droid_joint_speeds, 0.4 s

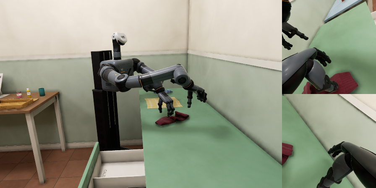R joints 66 48 -40 61 96 -67 -36, 746 -220 978, 9 12 -99, 59 80 15, 92, tips 17 -7 124, 29 101 125, 6 101 125, -13 41 66. L joints 69 6 -68 83 34 -78 65, 548 -220 888, -1 0 -100, -92 38 1, 62, tips 17 -8 124, 27 -86 125, 6 -86 124, -13 -40 66. Torso joints 591. Base. Camera 947 -1328 1338, -44 86 -26, 89 45 -4

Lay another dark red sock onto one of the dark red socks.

[0.00, 0.00, 0.00, -0.01, 0.00, 0.00, -0.01, 0.04, 0.000, 0.000, 0.000, 0.000, 0.000, 0.000, 0.000, 0.000, 0.000, 0.000, 0.000, 0.000, -0.24, 0.23, -0.16, 0.27, -0.12, 0.23, -0.10, 0.36, 0.000, 0.000, 0.000, 0.000, 0.000, 0.000, 0.000, 0.000, 0.000, 0.000, 0.000, 0.000, 0.003, 0.000, 0.000, 0.000]
